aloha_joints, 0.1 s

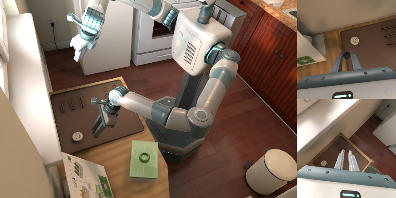R joints 121 10 -109 71 -79 102 117, 707 -120 363, 18 -39 -90, -90 -44 1, 17. L joints 89 33 -92 93 -111 70 50, 764 139 118, 44 -11 -89, -24 -97 0, 28. Torso joints 614. Base. Camera 945 699 1041, -43 -50 -75, -83 55 11
[1.557, 0.569, -1.599, 1.616, -1.944, 1.213, 0.873, 0.22, 2.119, 0.172, -1.894, 1.231, -1.385, 1.782, 2.041, 0.13, 0.614, 0.000, 0.000, 0.000]

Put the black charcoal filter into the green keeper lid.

[1.587, 0.719, -1.601, 1.801, -1.962, 1.292, 1.027, 0.18, 2.123, 0.170, -1.892, 1.225, -1.384, 1.786, 2.036, 0.13, 0.612, 0.000, 0.000, 0.000]
